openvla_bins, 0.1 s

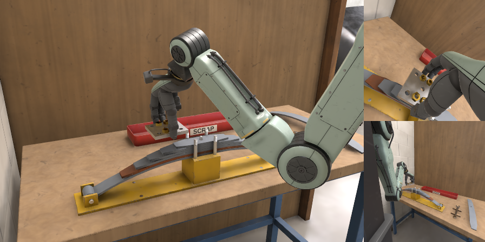R -44 13 895, 3 93 38, -40 -34 85, 82, tips 19 5 149, 31 106 150, 9 107 150, -14 52 68. Base. Camera 516, 0 -94 -35

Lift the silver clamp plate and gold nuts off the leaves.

114 133 124 129 128 127 150 129 129 127 128 128 128 128 128 128 128 128 128 128 128 128
